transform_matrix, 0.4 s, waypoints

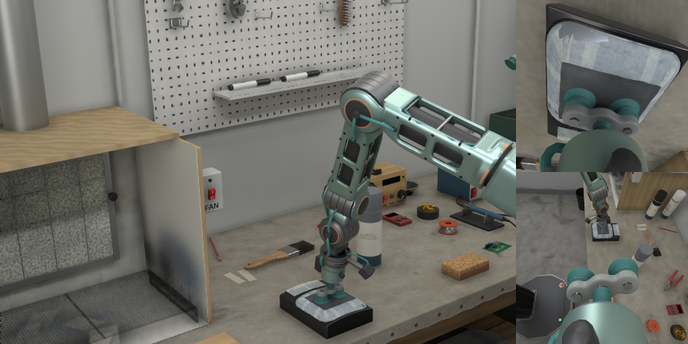R 440 -124 524, 14 79 -60, 95 5 30, 40. L 545 350 44, 19 2 -98, -2 100 1, 40. Camera -663 1286 848, 81 -51 -31, -54 -84 -4
right matrix: -0.268 0.953 0.140 0.440 0.609 0.055 0.791 -0.124 0.746 0.297 -0.595 0.524; gripper: 0.040
left matrix: -0.982 -0.017 0.189 0.545 -0.014 1.000 0.016 0.350 -0.189 0.013 -0.982 0.044; gripper: 0.040

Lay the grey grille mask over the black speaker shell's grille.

right matrix: -0.268 0.953 0.140 0.440 0.609 0.055 0.791 -0.124 0.747 0.297 -0.595 0.524
left matrix: -0.979 -0.016 0.203 0.543 -0.014 1.000 0.015 0.354 -0.203 0.012 -0.979 0.075
